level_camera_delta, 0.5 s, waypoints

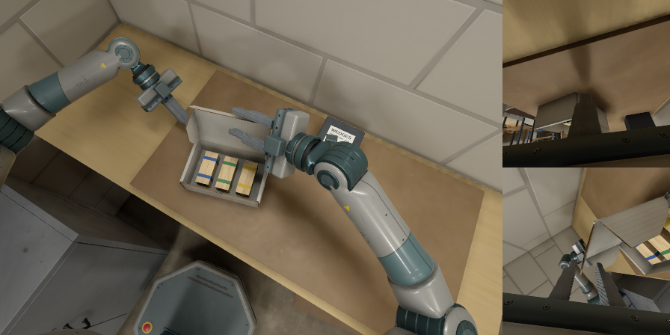R -40 512 309, -72 38 58, -19 70 -69, 38. L -192 697 402, 53 74 -41, 61 0 79, 0. Base. Camera 764, -1 93 36, 100 1 0

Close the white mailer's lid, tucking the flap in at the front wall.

R502443537446526455519 L500501500 B500500500
